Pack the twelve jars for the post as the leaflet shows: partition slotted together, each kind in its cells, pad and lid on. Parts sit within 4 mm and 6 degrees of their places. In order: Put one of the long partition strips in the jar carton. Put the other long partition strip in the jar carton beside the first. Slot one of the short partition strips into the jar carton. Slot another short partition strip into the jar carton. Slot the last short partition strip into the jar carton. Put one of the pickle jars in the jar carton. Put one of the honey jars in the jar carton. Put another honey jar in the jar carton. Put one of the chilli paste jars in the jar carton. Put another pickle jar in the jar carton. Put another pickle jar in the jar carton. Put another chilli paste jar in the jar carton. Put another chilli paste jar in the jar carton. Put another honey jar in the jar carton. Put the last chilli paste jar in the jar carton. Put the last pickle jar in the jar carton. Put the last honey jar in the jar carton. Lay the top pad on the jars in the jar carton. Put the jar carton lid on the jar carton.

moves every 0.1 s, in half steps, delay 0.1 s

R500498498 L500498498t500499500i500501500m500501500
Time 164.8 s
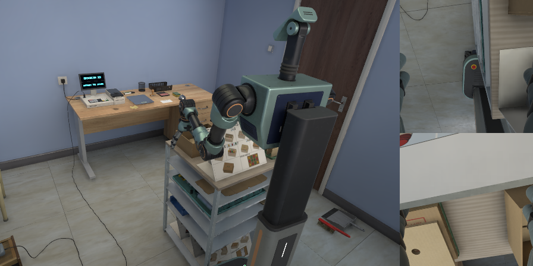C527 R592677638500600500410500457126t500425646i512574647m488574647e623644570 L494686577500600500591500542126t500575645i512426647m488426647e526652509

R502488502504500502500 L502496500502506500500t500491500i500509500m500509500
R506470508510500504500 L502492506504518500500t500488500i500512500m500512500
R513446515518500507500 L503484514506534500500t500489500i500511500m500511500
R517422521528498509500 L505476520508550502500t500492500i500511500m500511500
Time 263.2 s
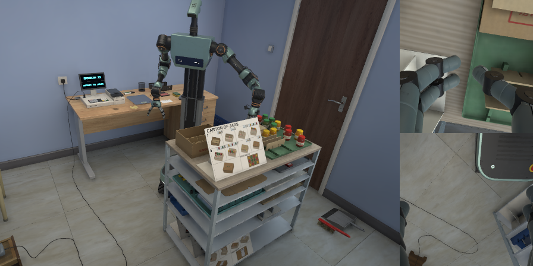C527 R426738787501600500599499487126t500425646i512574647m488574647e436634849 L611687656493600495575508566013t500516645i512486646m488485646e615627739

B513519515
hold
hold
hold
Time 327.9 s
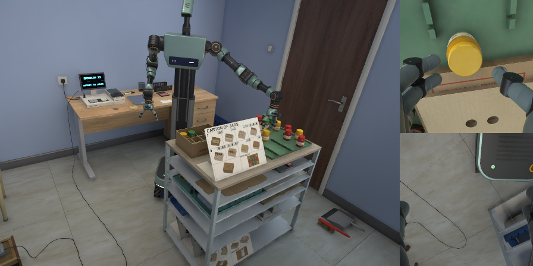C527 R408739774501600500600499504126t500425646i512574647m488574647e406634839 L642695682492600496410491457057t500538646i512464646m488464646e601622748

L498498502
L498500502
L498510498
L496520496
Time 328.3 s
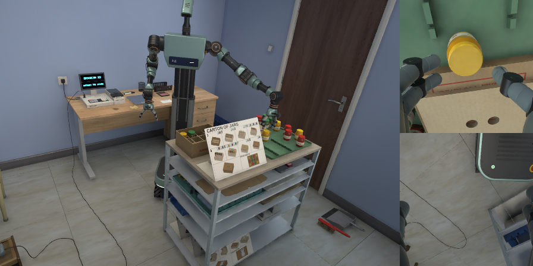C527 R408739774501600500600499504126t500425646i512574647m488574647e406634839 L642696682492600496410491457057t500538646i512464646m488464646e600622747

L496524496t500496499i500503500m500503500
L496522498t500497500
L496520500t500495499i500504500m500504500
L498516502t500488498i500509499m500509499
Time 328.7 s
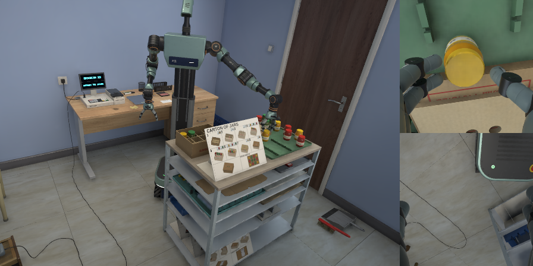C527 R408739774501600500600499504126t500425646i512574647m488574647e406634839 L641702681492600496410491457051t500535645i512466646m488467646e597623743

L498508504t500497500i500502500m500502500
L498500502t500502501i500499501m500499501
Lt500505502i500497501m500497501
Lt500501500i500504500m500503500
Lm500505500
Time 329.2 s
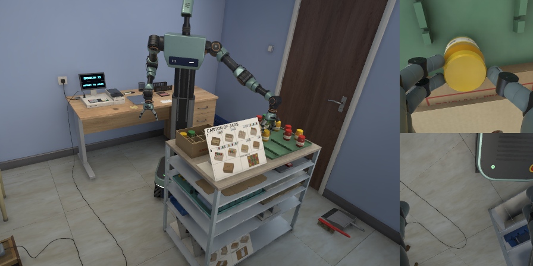C527 R408739774501600500600499504126t500425646i512574647m488574647e406634839 L641703682492600496410491457048t500533646i512468647m488468647e597624743

Lt500499500i500505500m500505500
Li500501500m500505500
Lt500490498i500507498m500507498
Lt500479494i500515496m500514496
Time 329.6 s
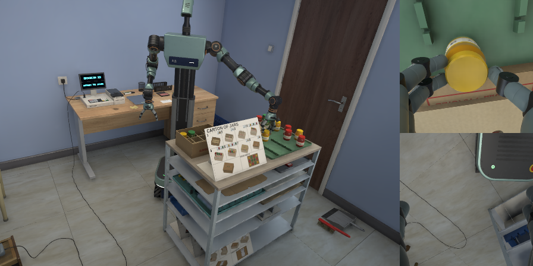C527 R408739774501600500600499504126t500425646i512574647m488574647e406634839 L641703682492600496410491457042t500532646i512472647m488473647e597624743

L498494500t500472489i500521493m500521493
L498480500t500474491
L498462502i500521494m500522493
L500438504t500476492
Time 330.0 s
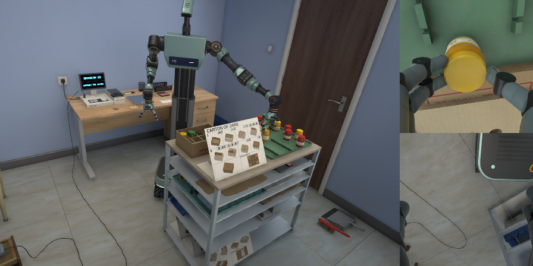C527 R408739774501600500600499504126t500425646i512574647m488574647e406634839 L641700681492600496410491457039t500529645i512473646m488473646e598623745

L498416502m500521493
L498398502t500477492i500520494
L496398504t500477493i500519494m500520494
L498416502t500478493
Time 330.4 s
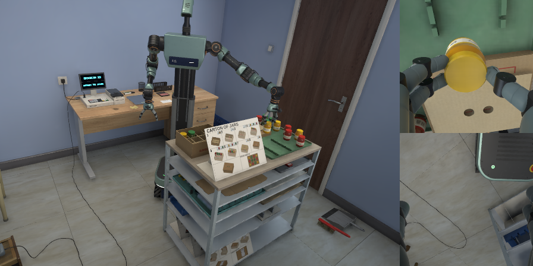C527 R408739774501600500600499504126t500425646i512574647m488574647e406634839 L641681681493600496410492457039t500529645i512473646m488473646e605617752

L498442502
L498468502
L498488502502500500500
hold
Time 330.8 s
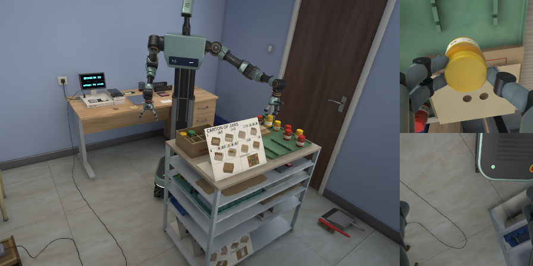C527 R408739774501600500600499504126t500425646i512574647m488574647e406634839 L641673681492600497410492457039t500529645i512473646m488473646e607614753

Lt500478493i500518495m500519494
hold
Lt500479493
L496494502
L494494502
hold
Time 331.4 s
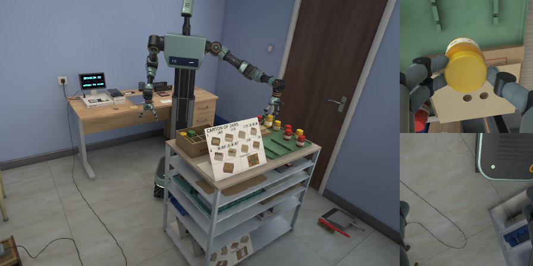C527 R408739774501600500600499504126t500425646i512574647m488574647e406634839 L641673681492600497410492457039t500529645i512473646m488473646e607614753

hold
L498496502
hold
B499496505
B496487518
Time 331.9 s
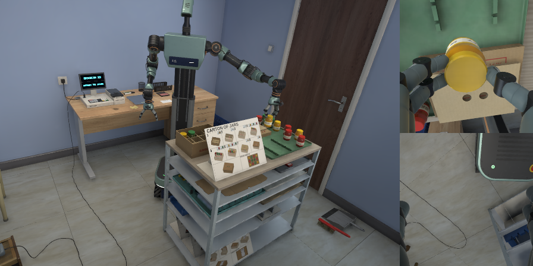C527 R408739773501600500600499505126t500425646i512574647m488574647e405634838 L641674682492600497410492456039t500529645i512473646m488473646e607614754

B491474536
B488463550
B487456559
B487456558
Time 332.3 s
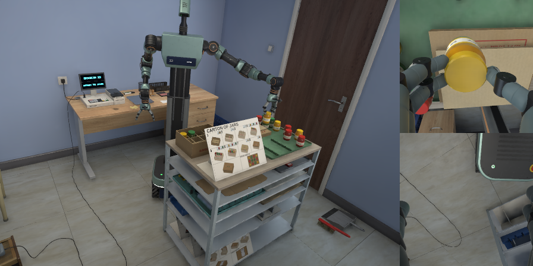C527 R397739769501600500598499519126t500425646i512574647m488574647e385634833 L641673711493600496417492445039t500529645i512473646m488473646e597614777

B488461552
B491472538
B496485522
hold
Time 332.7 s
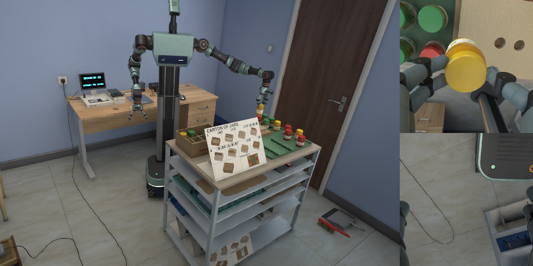C527 R387739764502600500595499530126t500425646i512574647m488574647e369634826 L635672735494600495424492435039t500529645i512473646m488473646e585614795

hold
hold
hold
hold
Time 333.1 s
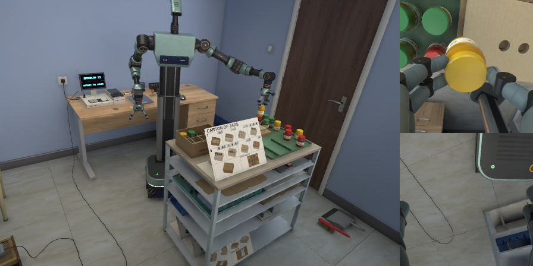C527 R390738763500600500595500530126t500425646i512574647m488574647e370634825 L638674734493600495424492435039t500529645i512473646m488473646e586614795

hold
hold
hold
L498498498
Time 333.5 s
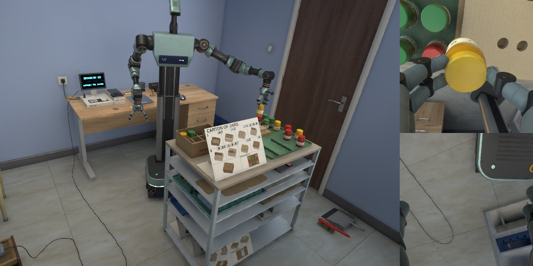C527 R388739763501600500595499530126t500425646i512574647m488574647e369634825 L637673735493600495424492435039t500529645i512473646m488473646e586614795

L484496491500506500500
L465496481500514500500
L440494462500526500500
L424494445498536500500
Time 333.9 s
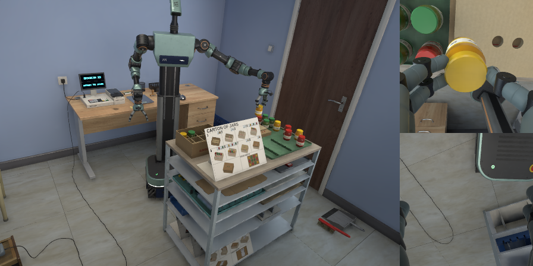C527 R389739763501600500595499530126t500425646i512574647m488574647e369634825 L630673730493600496418492443039t500529645i512473646m488473646e584616794

L415496432498548502500
R498500500 L413498426500558504500
L411498422500566504500
L415498422500568502500
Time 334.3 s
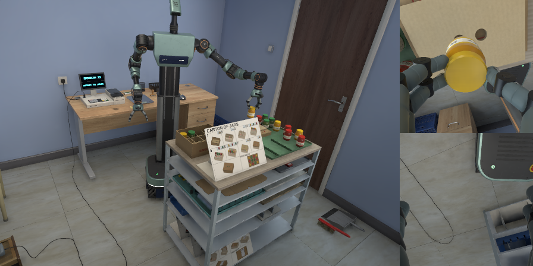C527 R389739763501600500595499530126t500425646i512574647m488574647e369634825 L612674714490599499402490482039t500529645i512473646m488473646e577625782

L415496424498570502500
L417496429500570502500
L421496433500570502500
L421498433500572504500
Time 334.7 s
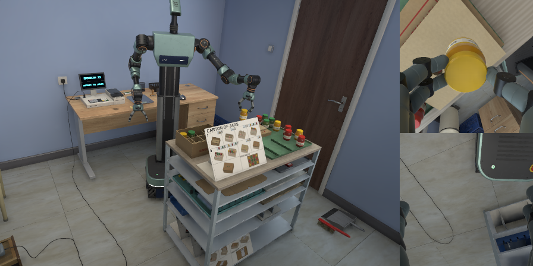C527 R388739763501600500595499530126t500425646i512574647m488574647e369634825 L594674698489599505407488535039t500529645i512473646m488473646e565631764

L422498437502570502500
L420496439502568502500
L414496442502570502500
L410498444500572502500
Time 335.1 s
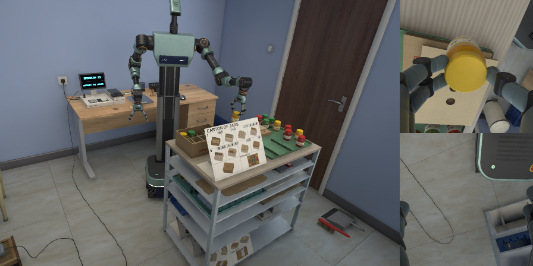C527 R388739763501600500595499530126t500425646i512574647m488574647e369634825 L577674684491599512437485576039t500529645i512473646m488473646e551631749

L402498446502572502500
L398496450502568500500
L392496456502564500500
L389498463502560500500
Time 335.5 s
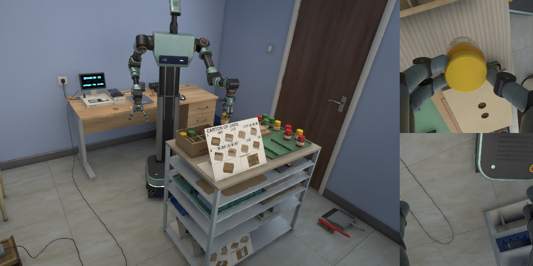C527 R388739763501600500595499530126t500425646i512574647m488574647e369634825 L555674673497599517483483597039t500529645i512473646m488473646e535629739

L391498470500552500500
L405498480500540500500
L426496487500526500500
L450496492500516500500
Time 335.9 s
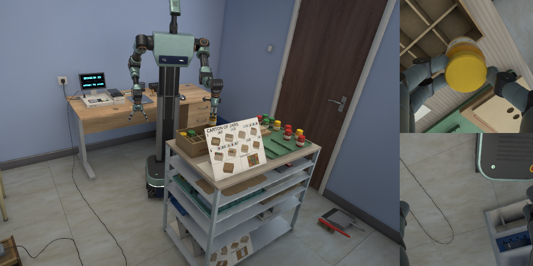C527 R388739763501600500595499530126t500425646i512574647m488574647e369634825 L534674667503598517515483597039t500529645i512473646m488473646e520629735

L476498497
L494498502
L502496504500500502500
hold
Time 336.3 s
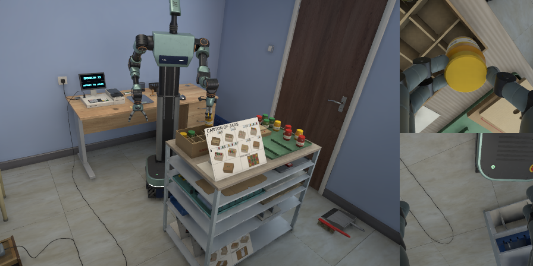C527 R388739763501600500595499530126t500425646i512574647m488574647e369634825 L531674666503598517518482597039t500529645i512473646m488473646e518629734

hold
hold
hold
L502498502
L504498504
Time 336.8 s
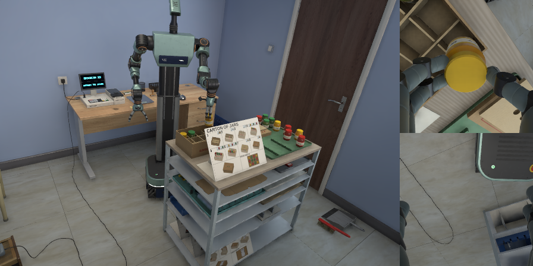C527 R388739763501600500595499530126t500425646i512574647m488574647e369634825 L531675667503598517518482597039t500529645i512473646m488473646e518629734

hold
hold
hold
L498506502498500500500
